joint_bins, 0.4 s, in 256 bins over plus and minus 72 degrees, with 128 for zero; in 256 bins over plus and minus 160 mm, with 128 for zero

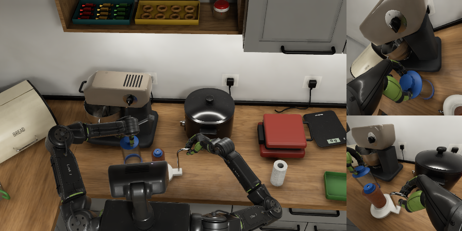R joints 43 43 -36 107 -112 62 -132, 520 -111 173, -8 64 -76, 99 13 0, 10, tips 15 34 124, 23 60 126, 6 59 125, -10 40 66, -21 39 60. L joints 115 27 -121 96 73 -77 106, 563 166 185, -1 0 -100, -81 -58 0, 51, tips 15 -14 124, 24 -79 125, 6 -80 125, -10 -40 63, -22 -40 58. Torso joints 468. Camera -603 -194 1637, 67 9 -74, 8 -100 -4

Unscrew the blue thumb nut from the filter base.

128 128 128 128 128 128 128 26 128 128 128 128 128 128 128 128 128 128 128 128 128 128 128 136 131 134 132 133 129 112 134 128 128 128 128 128 128 128 128 128 128 128 130 128 128 129 127
